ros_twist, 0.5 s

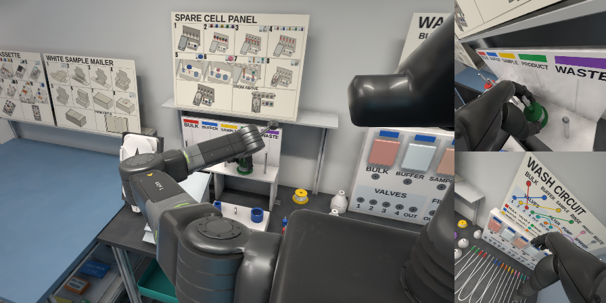R 449 -228 1345, -1 0 -100, 100 0 -1, 96, tips 15 -12 123, 21 106 124, 4 106 125, -13 107 122, -28 104 102. L 598 352 990, 30 -12 -95, -59 -80 -8, 37, tips 16 -17 124, 25 -70 125, 6 -70 125, -10 -43 56, -22 -41 51. Base. Camera -209 125 1567, 80 28 -53, 32 -95 -2

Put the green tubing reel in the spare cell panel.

right_twist: {linear: {x: 0.001, y: 0.000, z: 0.000}, angular: {x: 0.00, y: 0.00, z: 0.00}}
right_gripper: {position: 0.096}
right_thumb: {thumb_x: 0.000, thumb_y: 0.000, thumb_z: 0.000}
right_index: {index_x: 0.000, index_y: 0.000, index_z: 0.000}
right_middle: {middle_x: 0.000, middle_y: 0.000, middle_z: 0.000}
right_ring: {ring_x: 0.000, ring_y: 0.000, ring_z: 0.000}
right_little: {little_x: 0.000, little_y: 0.000, little_z: 0.000}
left_twist: {linear: {x: -0.022, y: -0.002, z: 0.047}, angular: {x: 0.00, y: 0.00, z: 0.00}}
left_gripper: {position: 0.053}
left_thumb: {thumb_x: 0.000, thumb_y: 0.021, thumb_z: 0.000}
left_index: {index_x: 0.000, index_y: -0.025, index_z: 0.000}
left_middle: {middle_x: 0.000, middle_y: -0.029, middle_z: 0.001}
left_ring: {ring_x: 0.001, ring_y: 0.003, ring_z: 0.008}
left_little: {little_x: -0.001, little_y: 0.000, little_z: 0.005}
cmd_vel: {linear: {x: 0.000, y: 0.000}, angular: {z: 0.000}}
